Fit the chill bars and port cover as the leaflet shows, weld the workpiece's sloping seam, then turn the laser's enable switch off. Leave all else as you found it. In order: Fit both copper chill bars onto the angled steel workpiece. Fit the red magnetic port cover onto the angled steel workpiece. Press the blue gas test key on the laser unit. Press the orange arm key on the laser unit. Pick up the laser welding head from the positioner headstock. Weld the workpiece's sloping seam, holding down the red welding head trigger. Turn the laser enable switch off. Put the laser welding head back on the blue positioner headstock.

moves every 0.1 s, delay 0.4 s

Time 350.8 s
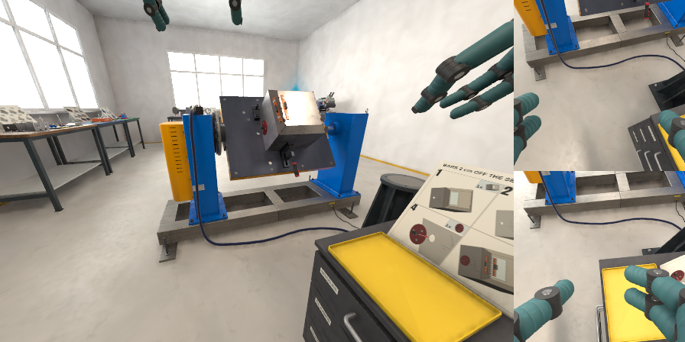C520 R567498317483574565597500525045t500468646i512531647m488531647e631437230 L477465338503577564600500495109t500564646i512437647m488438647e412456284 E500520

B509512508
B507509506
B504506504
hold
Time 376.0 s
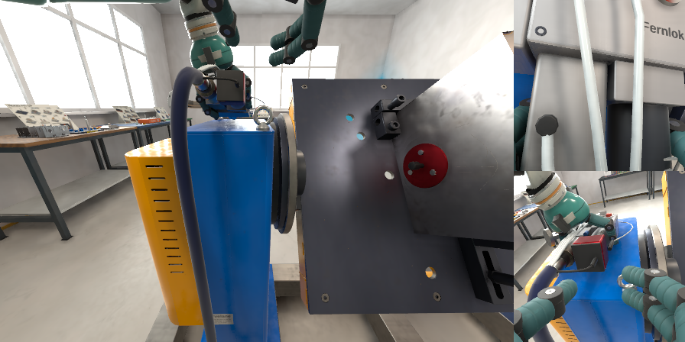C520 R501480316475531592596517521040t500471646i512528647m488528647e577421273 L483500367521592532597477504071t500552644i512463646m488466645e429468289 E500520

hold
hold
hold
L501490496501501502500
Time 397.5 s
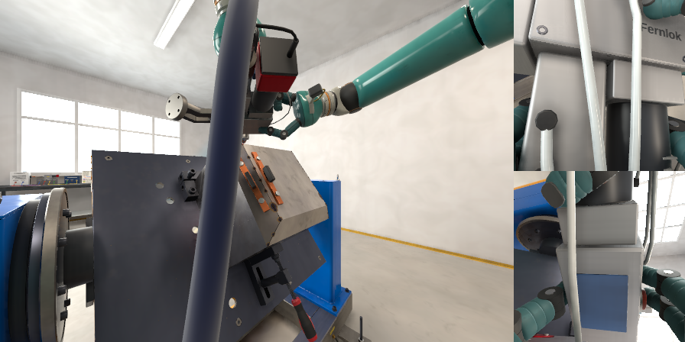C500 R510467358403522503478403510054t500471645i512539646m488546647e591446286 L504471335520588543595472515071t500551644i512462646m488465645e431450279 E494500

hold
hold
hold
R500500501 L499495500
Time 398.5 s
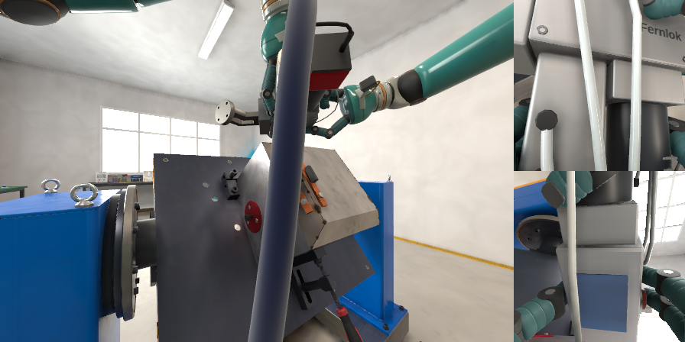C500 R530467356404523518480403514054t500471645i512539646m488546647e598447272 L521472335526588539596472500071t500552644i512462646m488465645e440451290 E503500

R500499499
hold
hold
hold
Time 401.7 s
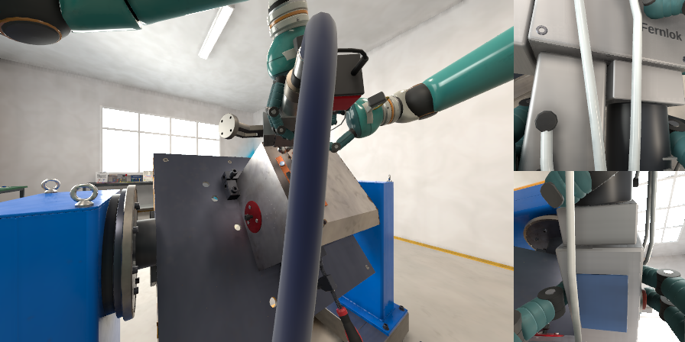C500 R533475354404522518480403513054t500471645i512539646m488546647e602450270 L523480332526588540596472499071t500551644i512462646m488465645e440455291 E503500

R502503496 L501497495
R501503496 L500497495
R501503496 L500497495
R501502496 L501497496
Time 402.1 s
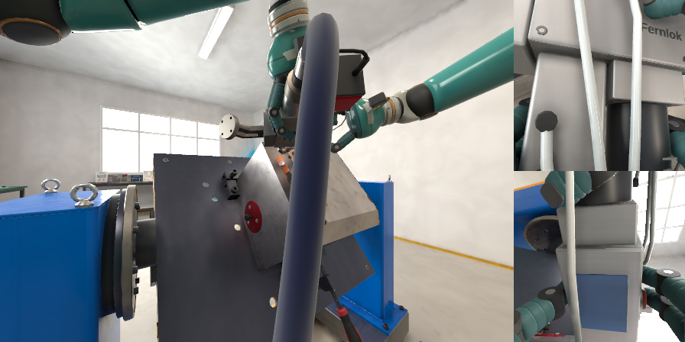C500 R533476353404522518480403513054t500471645i512539646m488546647e603450270 L524481331526588539596472499071t500551644i512462646m488465645e440455291 E503500

R502502496 L501497496
R502502496 L501497495
R501502496 L501497495
R501502496 L501498496
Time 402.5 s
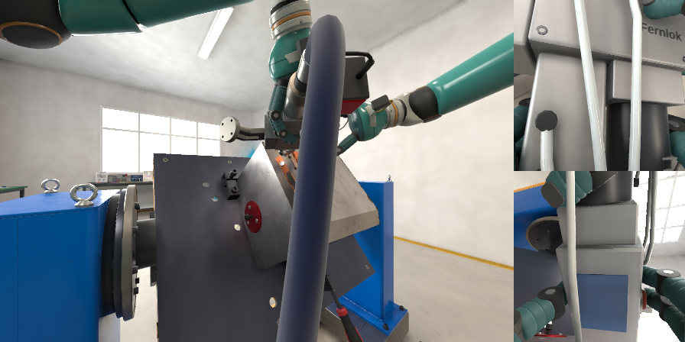C500 R534478352404522518480403513054t500471645i512539646m488546647e604450269 L524482330526588539596472500071t500551644i512462646m488465645e440456291 E503500

R501502496 L500498496
R501502496t500526492 L500497496
R501502496 L500497496
R502503496 L501498495
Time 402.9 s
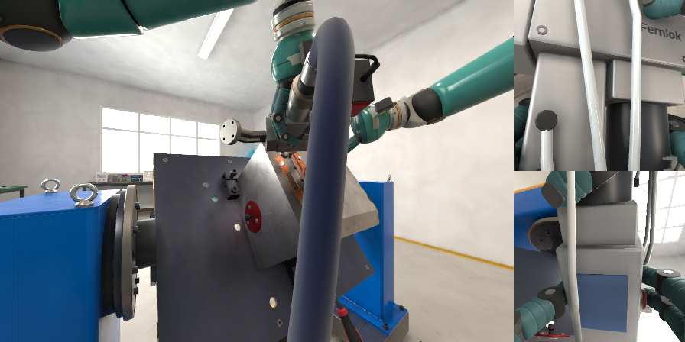C500 R535479351404522518480403513054t500471645i512539646m488546647e605451269 L525484329526588539596472500071t500551644i512462646m488465645e440457292 E503500

R502503496 L501498495
R501502496 L501497496
R501502496 L501497496
R501502496 L501497495
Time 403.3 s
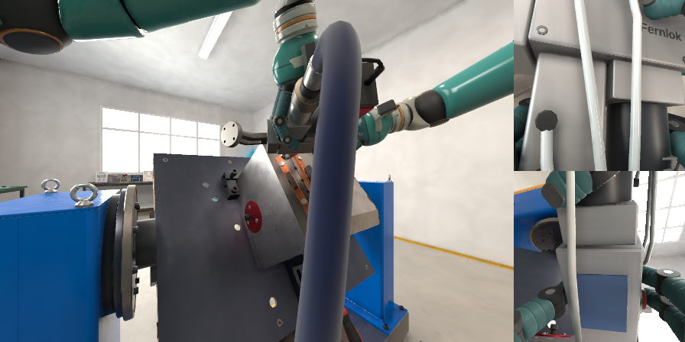C500 R535481350404522518480403513054t500471645i512539646m488546647e606451268 L525485328526588539596472500071t500551644i512462646m488465645e440457292 E503500

R501502496 L501497495
R501502496 L501497496
R501502496 L501498496
R501502496 L501498495
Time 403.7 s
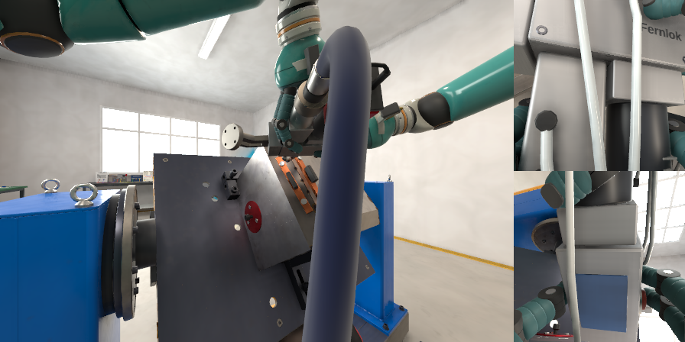C500 R536482349404523519480403513054t500471646i512539646m488546647e607452267 L526487327526588539596472500071t500551644i512462646m488465645e440458292 E503500

R501502496 L501497495
hold
R500499498
L499494498
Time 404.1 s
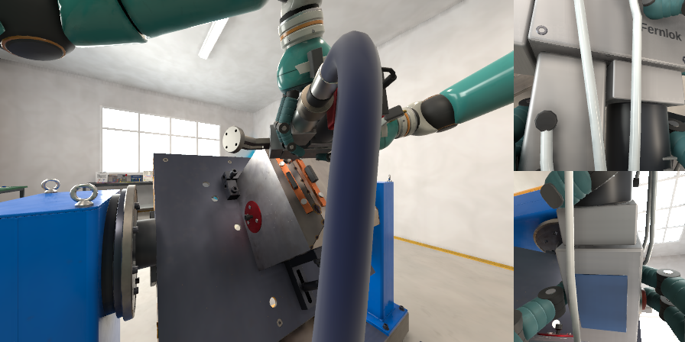C500 R537484348404523518480403514054t500471646i512539646m488546647e608452267 L527489326526588539596472500071t500551644i512462646m488465645e441459292 E503500

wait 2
R500500498 L500495497
R501502497 L500497497
R501503497 L501499496
R501503497e500498499 L501499496
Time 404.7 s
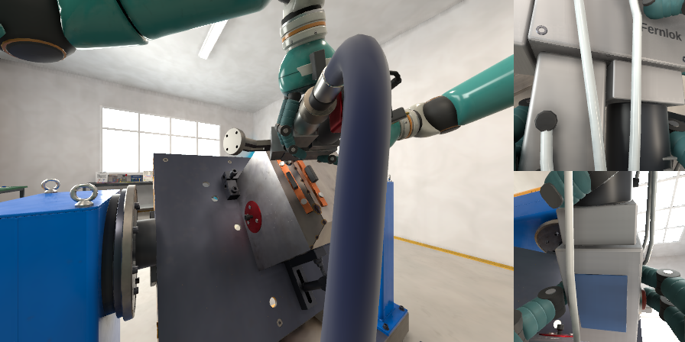C500 R537485348404523518480403513054t500471646i512539646m488545647e609452266 L527490326526588539596472500071t500551644i512462646m488465645e441459292 E503500

R501503497 L501498496
R501503496 L501498496
R502502496 L501497496
R501502496 L501497496
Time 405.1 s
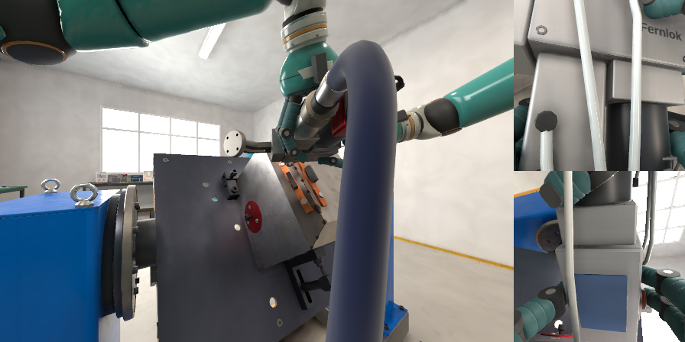C500 R537486347404523518480403513054t500471646i512539646m488545647e609453266 L528491325526588540596472500071t500551644i512462646m488465645e441460292 E503500

R501503496 L501498496
R501503496 L501498496
R501503496 L501498496
R501502496 L501497496
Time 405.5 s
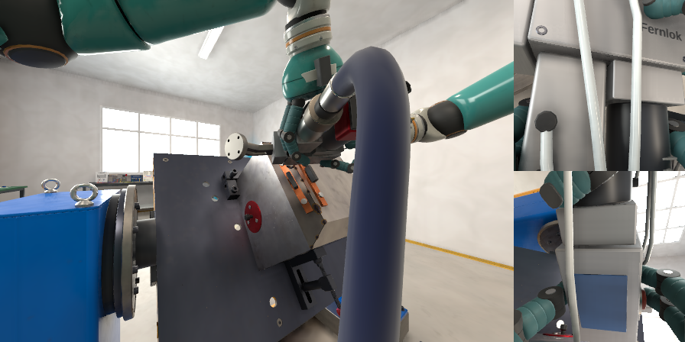C500 R538488346404523518480403513054t500471646i512539646m488546647e610453266 L528492324526588540596472500071t500551644i512462646m488465645e441461293 E503500

R501503496 L501498496
R501502496 L501497496
R501502496 L501498496
R501502496 L501497496
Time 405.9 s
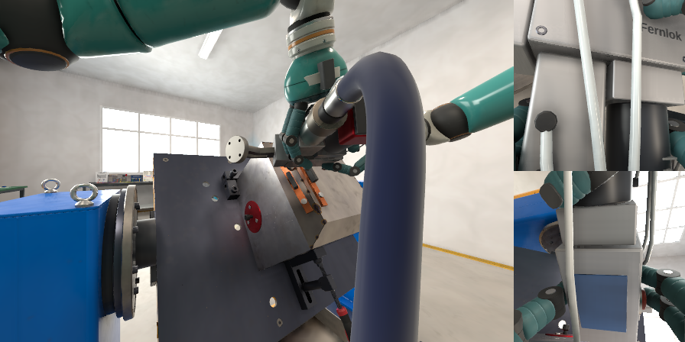C500 R539490345404523518479403513054t500471646i512539646m488545647e611453265 L529494323526588540596472500071t500551644i512462646m488465645e442461293 E503500

R501503496 L501498496
R501502497 L501497496
R501502497 L501497497
R501502496 L501497496
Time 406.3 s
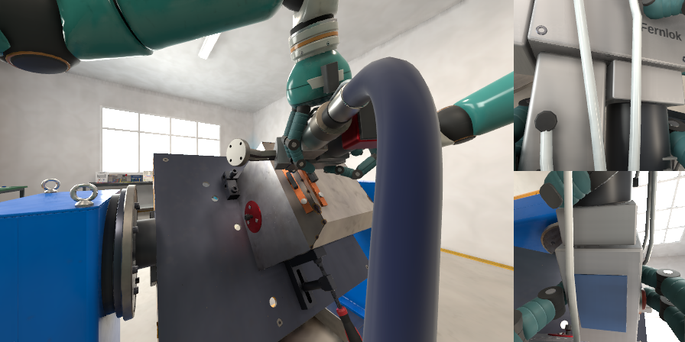C500 R539491344404523518479403513054t500471646i512539646m488545647e612454264 L530496322526588540596472500071t500551644i512462646m488465645e442462293 E503500

R501503496 L501498496
R501503496 L501498496
R501503496 L501498496
R501503496 L501498496
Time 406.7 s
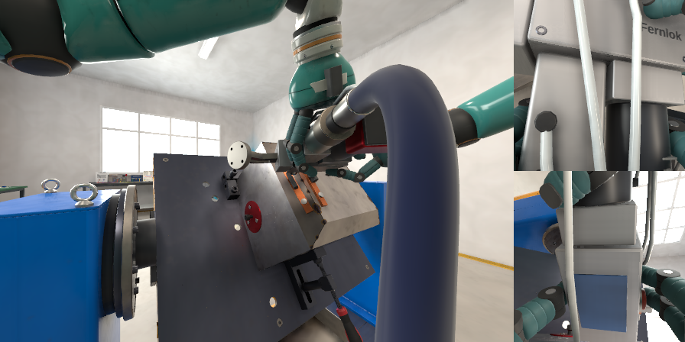C500 R540493343404523518479403513054t500471646i512539646m488545647e612454264 L530497321526588540596472500071t500551644i512462646m488465645e442463293 E503500

R501502496 L501498496
R501502496 L501497496
R501502496 L501497496
R501502496 L501498496
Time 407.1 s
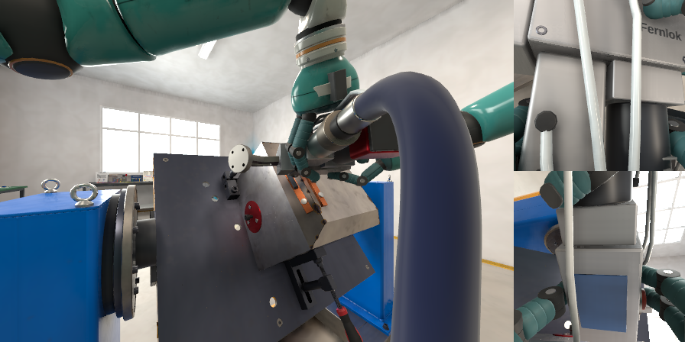C500 R541495342404523518479403513054t500471646i512539646m488545647e613455263 L531499320526588540596472500071t500551644i512462646m488465645e443464293 E503500

R501503496 L501498496
R501502496 L501498497
hold
hold
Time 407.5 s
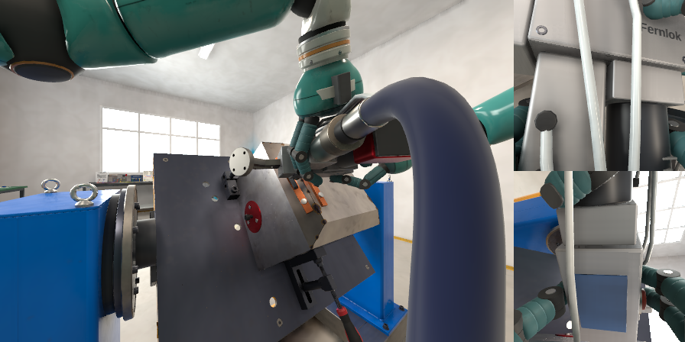C500 R541496341404523518479403514054t500471646i512539646m488545647e614456263 L532500319526588540596472500071t500551644i512462646m488465645e443464293 E503500

R499499498 L499494498
hold
hold
R500500498 L500495498
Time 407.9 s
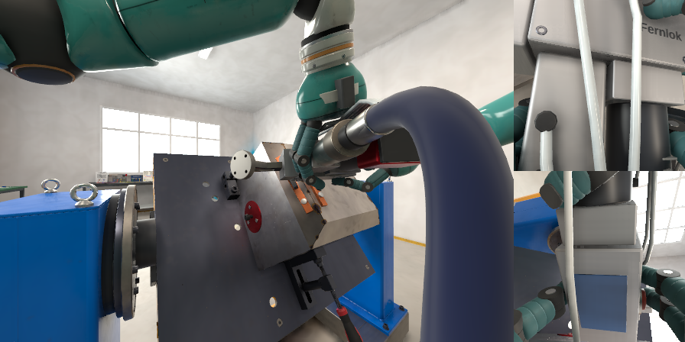C500 R542497341404523519479403513054t500471646i512539646m488545647e615456262 L532502318526588540596472500071t500551644i512462646m488465645e443465293 E503500

R500502497 L500497498
R500503497 L501499497
R500503497 L501498497
R500503497 L501498497
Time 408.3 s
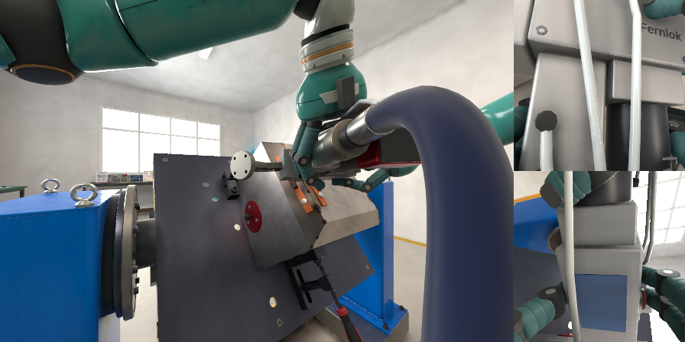C500 R542497341404523518479403514054t500471646i512539646m488545647e615456262 L532502318526588539596472500071t500551644i512462646m488465645e443465293 E503500

R500503496 L501498497
R501503496 L501498497
R501503496 L501497497
R501503497 L501497497
